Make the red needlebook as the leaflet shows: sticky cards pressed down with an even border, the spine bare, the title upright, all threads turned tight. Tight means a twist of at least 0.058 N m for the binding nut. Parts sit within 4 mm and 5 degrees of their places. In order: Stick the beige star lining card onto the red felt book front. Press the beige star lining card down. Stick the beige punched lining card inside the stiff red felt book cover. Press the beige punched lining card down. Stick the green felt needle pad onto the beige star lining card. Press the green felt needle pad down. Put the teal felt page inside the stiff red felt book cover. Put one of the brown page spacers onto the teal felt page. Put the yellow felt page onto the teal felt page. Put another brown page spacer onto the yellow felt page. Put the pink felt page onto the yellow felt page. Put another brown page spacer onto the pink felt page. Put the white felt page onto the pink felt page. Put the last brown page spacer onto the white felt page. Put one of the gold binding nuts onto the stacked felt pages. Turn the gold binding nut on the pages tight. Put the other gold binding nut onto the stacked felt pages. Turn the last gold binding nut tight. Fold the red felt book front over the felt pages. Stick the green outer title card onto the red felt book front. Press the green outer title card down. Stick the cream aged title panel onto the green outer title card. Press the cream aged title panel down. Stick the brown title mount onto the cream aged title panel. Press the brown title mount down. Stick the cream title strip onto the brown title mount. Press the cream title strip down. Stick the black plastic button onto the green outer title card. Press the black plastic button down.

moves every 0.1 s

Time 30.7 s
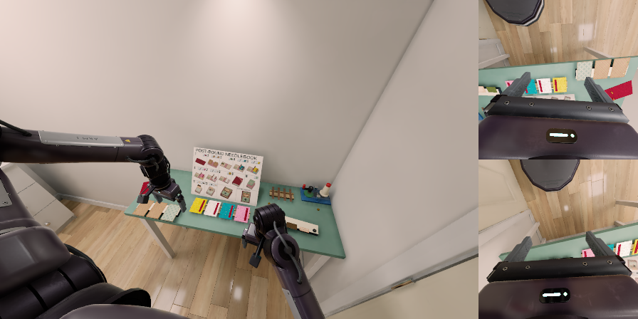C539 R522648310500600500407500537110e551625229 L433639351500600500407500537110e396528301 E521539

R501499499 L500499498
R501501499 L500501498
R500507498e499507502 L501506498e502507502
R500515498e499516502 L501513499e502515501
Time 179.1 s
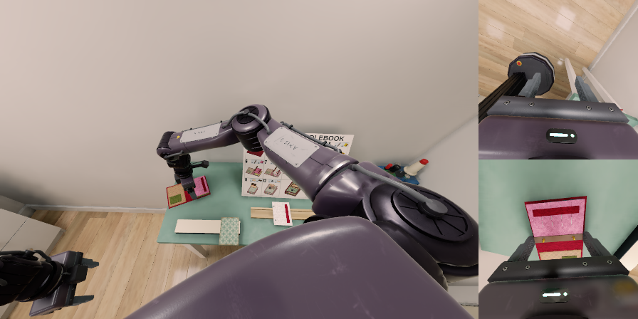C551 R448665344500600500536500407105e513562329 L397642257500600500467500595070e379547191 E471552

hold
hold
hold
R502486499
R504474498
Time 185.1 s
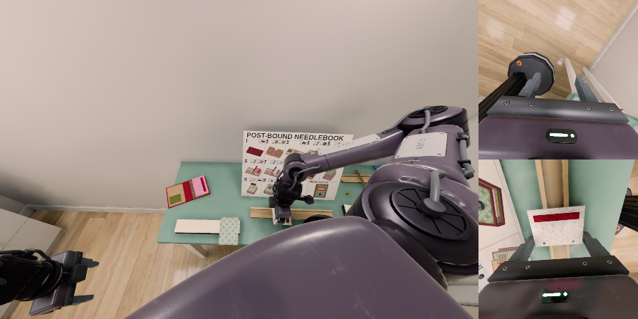C551 R542665314500600500495500400097e604554316 L396641257500600500467500594070e378546191 E471552

R498474499
R484471500501499500500
R467474501500496500500
R452484503500494499500
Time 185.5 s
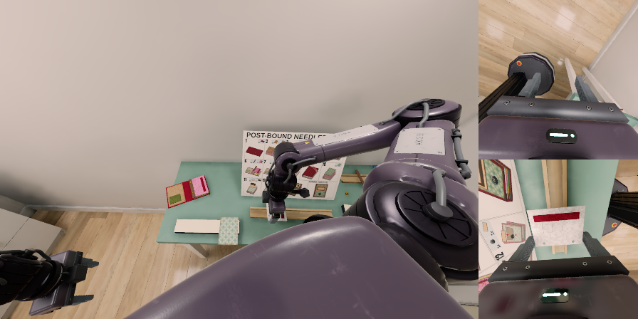C551 R531653315500600500499500400097e600553320 L396641258500600500467500594070e377547192 E471552

R442495504500493500500
R439500504500493500500e433503538
R440500504500493500500e434501529
R442499507500492501500e438502518
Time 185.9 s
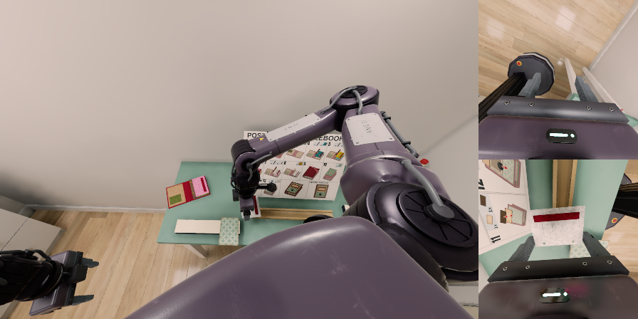C551 R505653317501600500510500401097e572554336 L397642257500600500467500595070e378546191 E471552

R442499511500492501500e441503511
R443499516500493501500e446502506
R445499521500493501500e451499502
R447500526500493501500
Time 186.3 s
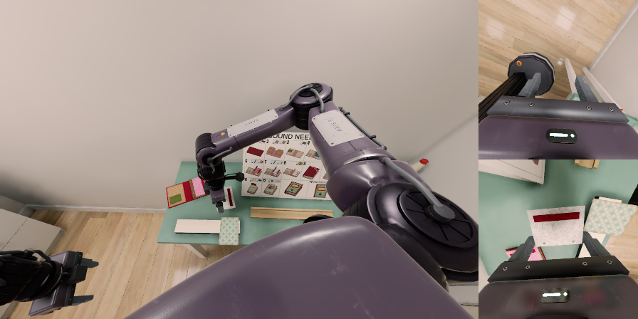C551 R479653326501600499522499402097e548554340 L397641257500600500467500595070e378546191 E471552

R449500529501493500500
R450499531501493500500
R452500531501493501500
R458506528501494501500
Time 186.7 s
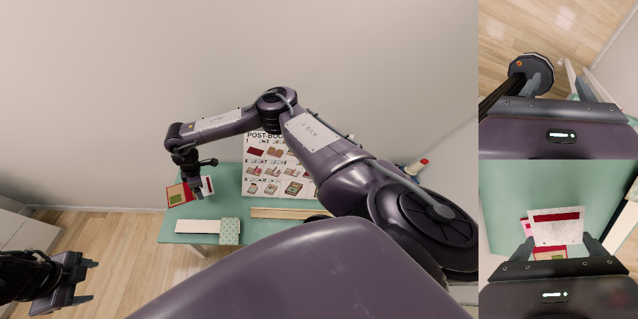C551 R457653340501600500532499405097e527555336 L397641257500600500467500595070e379546191 E471552

R467513523501495501500
R482516514500497501500
R497516504
R504510501501500500500
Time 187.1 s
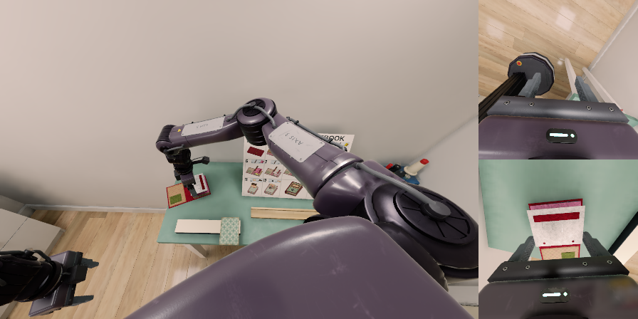C551 R450660345500600500536499407097e516559331 L397641257500600500467500594070e379546191 E471552

hold
hold
hold
hold
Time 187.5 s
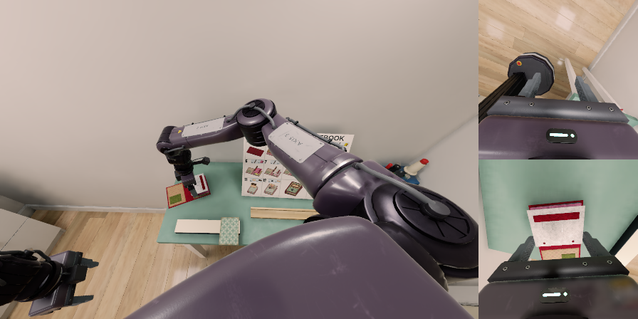C551 R450660345500600500536500407097e516559331 L397641257500600500467500595070e379546191 E471552

hold
hold
R503499499
hold
hold
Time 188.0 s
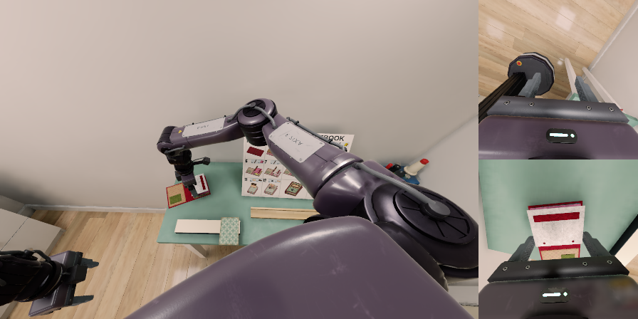C551 R450660345500600500535500407097e516559331 L397641257500600500467500595070e378546191 E471552

R501499500
hold
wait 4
R502500500
R502503500500499501500
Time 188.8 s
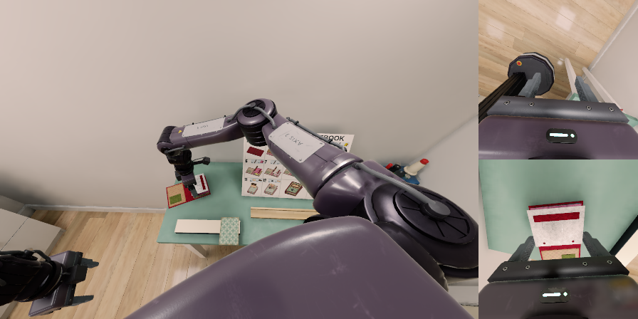C551 R450660345500600500536500407097e516559331 L397641257500600500467500595070e379546191 E471552

R502504500
R502503499
R501502499
R501502499
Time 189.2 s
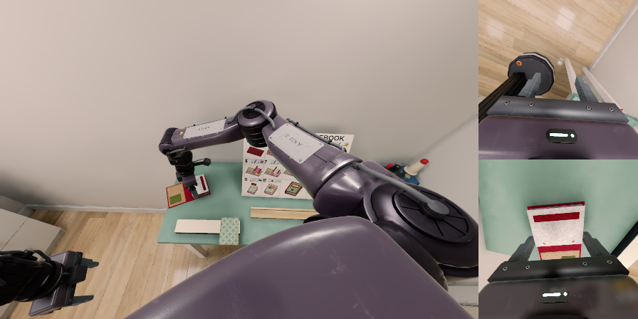C551 R450662345500600500536500407097e516560331 L397641257500600500467500595070e378546191 E471552

R501502500
R502503500
R502502499
hold
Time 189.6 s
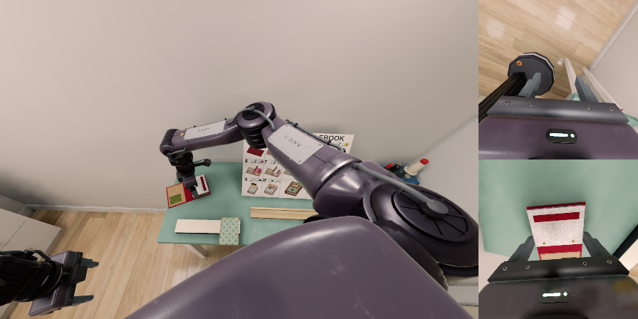C551 R450663345500600500536500407097e516561331 L397641257500600500467500594070e379546191 E471552

hold
R502500499
R501501499500500500510
R501501500500500500507
hold
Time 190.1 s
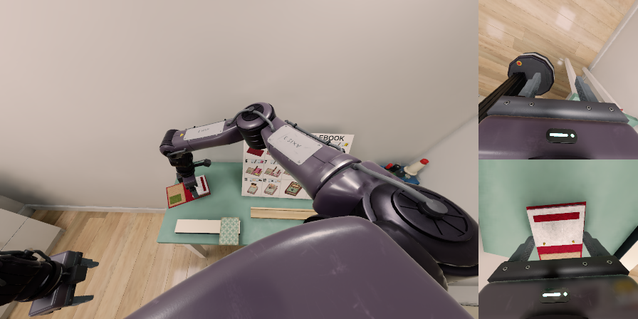C551 R450664345500600500536500407097e516562330 L397641257500600500467500595070e379546191 E471552

R502499499
hold
hold
R501486500e498490501
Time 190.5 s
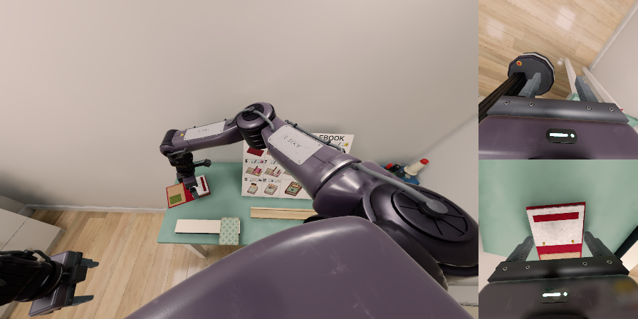C551 R451663345500600500536500407104e516562330 L397641257500600500467500595070e379546191 E471552

R503473499500497500500
R511471495500485500500
R518477491500471500504
R523485489500463500500
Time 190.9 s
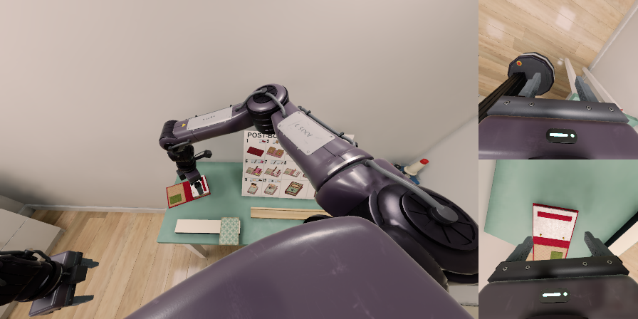C551 R455652343500600500563500422104e522553334 L397641257500600500467500594070e379546191 E471552

R524493488500461500500
R524497488500460500500e514483505
R524497488500460500500
R523496487500460500500
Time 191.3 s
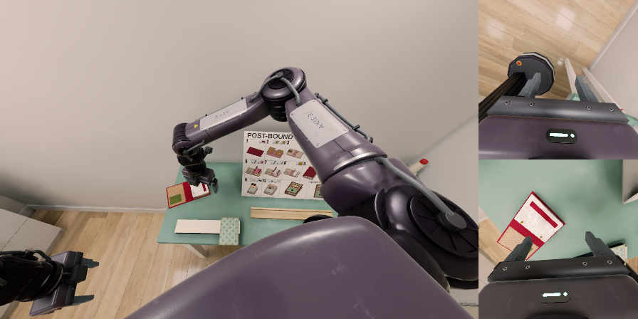C551 R466651337500600500596500474108e530545337 L397642257500600500467500594070e378547191 E471552

R524497487500460500500
R524497488500459500500
R524497488500459500500
R524496488500460500500e511485500
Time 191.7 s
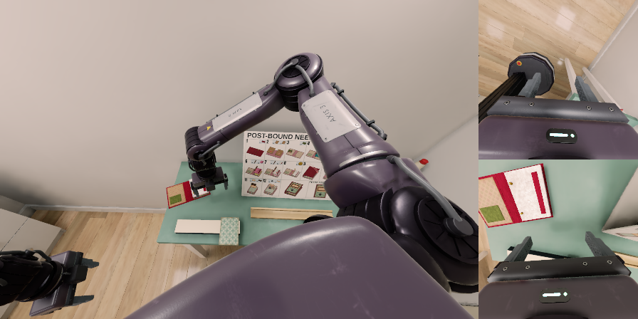C551 R476650331500600500593500536108e536539338 L397642257500600500467500595070e378546191 E471552

R524496488500460500500e510483499
R524497488500460500500e513488500
R524497488500460500500e518497502
R524497488500460500500e521505503
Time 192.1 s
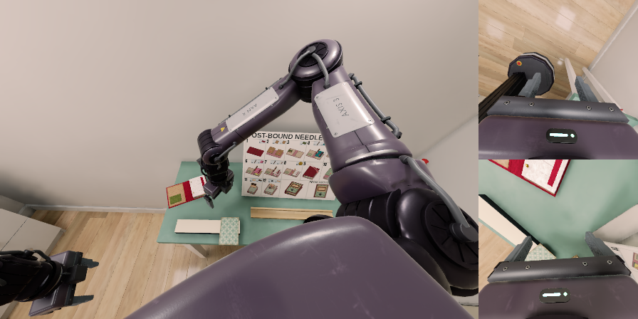C551 R486648326500600501555500584108e543534339 L397641257500600500467500594070e378547191 E471552

R524497488500460500500e524511503
R524497488500459500500e525510502
R523497488500460500500e524507501
R522497489500463500500e518503499
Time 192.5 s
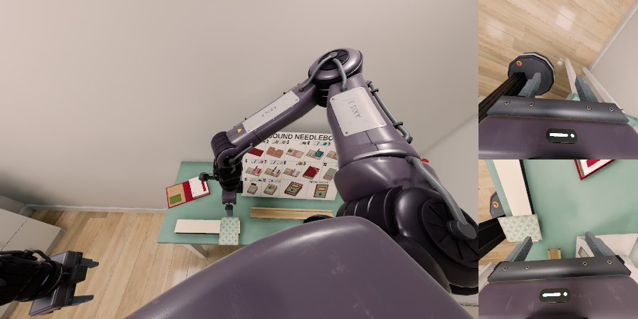C551 R496647321500600500496500600108e554537339 L397641257500600500467500595070e378547191 E471552

R519497490500467500500e518506499
R514498493500476500500e513506499
R510499496500485500500e506502499
R505499498500493500500
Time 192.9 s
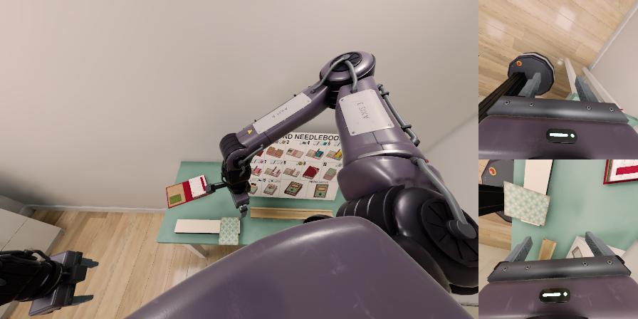C551 R501646318500600500464500593108e560538339 L396641257500600500467500594070e378547191 E471552

hold
hold
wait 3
R500500500
hold
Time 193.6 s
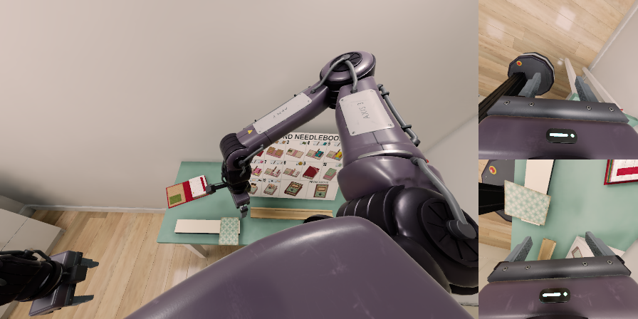C551 R501646318500600500464500593108e560538339 L396641257500600500467500595070e378547191 E471552

hold
hold
B499497497
B497487487
